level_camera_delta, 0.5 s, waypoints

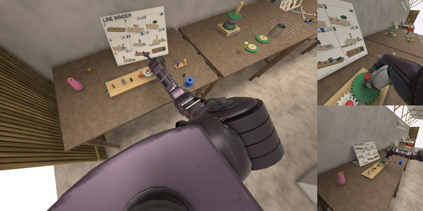R -19 584 578, -38 83 42, 74 0 67, 5, tips 13 25 104, 13 49 105, 6 38 53, -8 35 48, -18 34 44. Base. Head -30 66. Camera 670, 0 91 41, 100 0 0

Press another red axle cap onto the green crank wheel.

R501508500500500500495t502516495i503485494m500500500r500500500l500500500 B500500500
